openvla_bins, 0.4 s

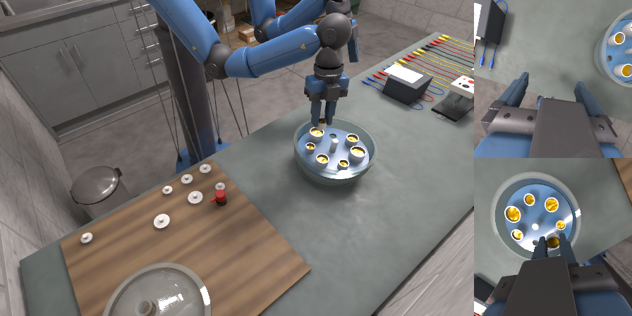R 229 -103 741, 7 78 62, -99 14 -6, 26. L 353 -303 887, 32 81 50, -70 55 -44, 94. Base. Camera 663, -5 -66 -75

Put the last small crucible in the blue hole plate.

172 112 156 128 126 127 56 128 128 128 128 128 128 255 128 128 128
